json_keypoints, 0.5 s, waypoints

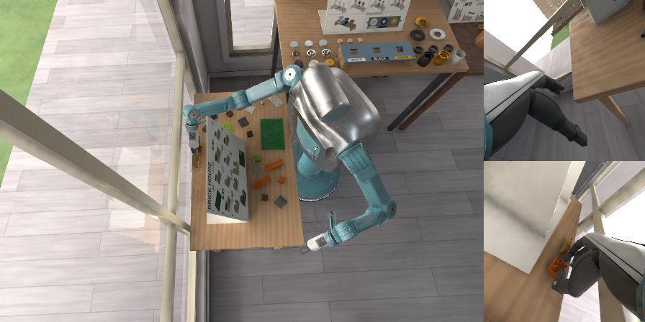R 669 -263 18, 0 0 -100, 54 84 0, 11, tips 18 28 106, 18 66 108, 7 43 74. L 400 439 32, 0 0 -100, -100 0 0, 96, tips 15 12 123, 21 -106 124, 4 -106 125. Base. Camera 707 396 1332, -15 -34 -93, -89 46 -2
{"right": {"points": [668.3, -263.2, 137.9, 660.4, -276.2, 17.9, 677.3, -250.0, 17.9], "thumb": [17.7, 28.4, 105.8], "index": [17.8, 65.7, 107.8], "middle": [6.6, 43.3, 74.0]}, "left": {"points": [399.9, 439.2, 151.7, 341.6, 439.2, 31.8, 457.6, 439.2, 31.5], "thumb": [15.2, 12.0, 123.1], "index": [21.2, -105.6, 124.2], "middle": [4.1, -106.2, 125.3]}, "base": [0.0, 0.0, 0.000]}

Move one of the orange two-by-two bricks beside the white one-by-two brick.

{"right": {"points": [668.3, -263.3, 131.2, 660.0, -276.9, 11.1, 677.5, -249.7, 11.2], "thumb": [16.7, 27.1, 108.8], "index": [17.9, 65.5, 107.7], "middle": [6.6, 43.3, 73.9]}, "left": {"points": [399.7, 439.2, 151.6, 341.7, 439.2, 31.6, 457.7, 439.2, 31.6]}}
